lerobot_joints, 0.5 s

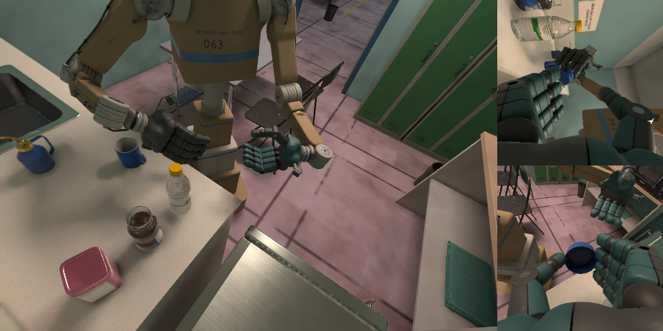R joints -2 48 117 99 -77 14, 384 -204 1086, 12 82 -56, 98 1 22, 57, tips 0 -42 179, 43 41 183, 14 41 183, -14 41 184, -43 41 183. L joints 33 6 57 104 -106 86, 477 -21 1115, -37 -92 12, -3 14 99, 73, tips 0 52 180, 43 -47 184, 14 -47 184, -14 -47 184, -43 -47 184. Torso joints 662. Camera 933 -344 1690, -51 37 -78, 40 90 16
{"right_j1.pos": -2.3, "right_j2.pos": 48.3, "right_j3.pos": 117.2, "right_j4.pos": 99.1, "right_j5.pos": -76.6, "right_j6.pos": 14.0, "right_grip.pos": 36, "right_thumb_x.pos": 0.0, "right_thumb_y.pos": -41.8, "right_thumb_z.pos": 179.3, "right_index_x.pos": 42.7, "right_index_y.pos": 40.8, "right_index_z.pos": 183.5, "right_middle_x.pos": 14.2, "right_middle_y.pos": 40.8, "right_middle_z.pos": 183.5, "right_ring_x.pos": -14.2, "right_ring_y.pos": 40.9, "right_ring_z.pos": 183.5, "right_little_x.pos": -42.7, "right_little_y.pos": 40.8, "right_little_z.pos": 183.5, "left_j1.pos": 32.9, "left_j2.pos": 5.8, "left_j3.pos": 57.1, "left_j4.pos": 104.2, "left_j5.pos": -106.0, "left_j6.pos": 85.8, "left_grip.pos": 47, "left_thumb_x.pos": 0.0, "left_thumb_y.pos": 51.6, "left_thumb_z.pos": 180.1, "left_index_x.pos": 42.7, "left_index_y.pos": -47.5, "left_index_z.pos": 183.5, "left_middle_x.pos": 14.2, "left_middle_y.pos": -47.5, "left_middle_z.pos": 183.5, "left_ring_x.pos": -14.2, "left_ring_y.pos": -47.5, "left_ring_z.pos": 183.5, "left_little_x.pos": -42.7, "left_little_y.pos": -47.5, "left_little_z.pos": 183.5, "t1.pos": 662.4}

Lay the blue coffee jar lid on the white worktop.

{"right_j1.pos": 7.6, "right_j2.pos": 61.0, "right_j3.pos": 112.3, "right_j4.pos": 92.9, "right_j5.pos": -96.4, "right_j6.pos": 15.9, "right_grip.pos": 27, "right_thumb_x.pos": 0.0, "right_thumb_y.pos": -13.4, "right_thumb_z.pos": 171.4, "right_index_x.pos": 42.7, "right_index_y.pos": 27.5, "right_index_z.pos": 181.1, "right_middle_x.pos": 14.2, "right_middle_y.pos": 27.5, "right_middle_z.pos": 181.1, "right_ring_x.pos": -14.2, "right_ring_y.pos": 26.6, "right_ring_z.pos": 181.2, "right_little_x.pos": -42.7, "right_little_y.pos": 28.4, "right_little_z.pos": 181.1, "left_j1.pos": 32.9, "left_j2.pos": 5.8, "left_j3.pos": 57.0, "left_j4.pos": 104.4, "left_j5.pos": -106.1, "left_j6.pos": 85.8, "left_grip.pos": 47, "left_thumb_x.pos": 0.0, "left_thumb_y.pos": 51.3, "left_thumb_z.pos": 180.0, "left_index_x.pos": 42.7, "left_index_y.pos": -48.1, "left_index_z.pos": 183.6, "left_middle_x.pos": 14.2, "left_middle_y.pos": -48.1, "left_middle_z.pos": 183.6, "left_ring_x.pos": -14.2, "left_ring_y.pos": -48.6, "left_ring_z.pos": 183.6, "left_little_x.pos": -42.7, "left_little_y.pos": -48.1, "left_little_z.pos": 183.6, "t1.pos": 662.4}
